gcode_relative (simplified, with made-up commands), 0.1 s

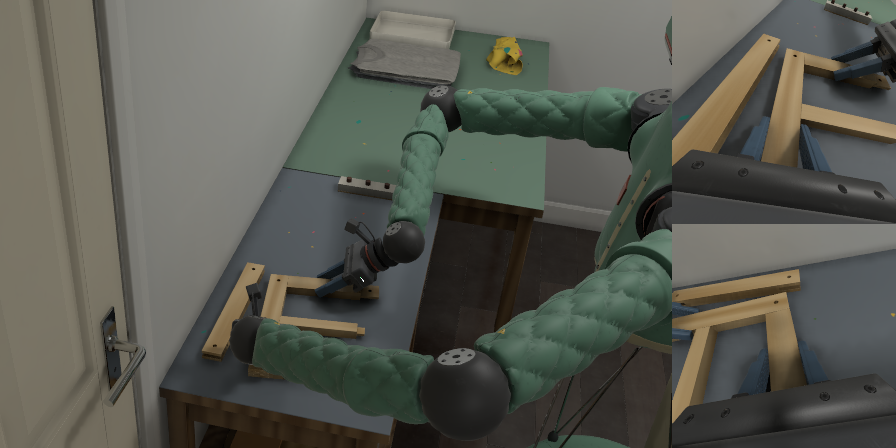R 733 76 20, 77 13 -62, 17 -99 0, 39. L 803 257 19, 12 -79 -59, -99 -15 0, 40. Camera 434 1501 1156, 16 -81 -56, -97 -23 6

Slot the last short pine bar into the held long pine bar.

T1 G91 G1 X0.0 Y0.0 Z0.0 A0.0 B0.0 C0.0 S61.9
T2 G91 G1 X0.0 Y0.0 Z0.0 A0.0 B0.0 C0.0 S29.5
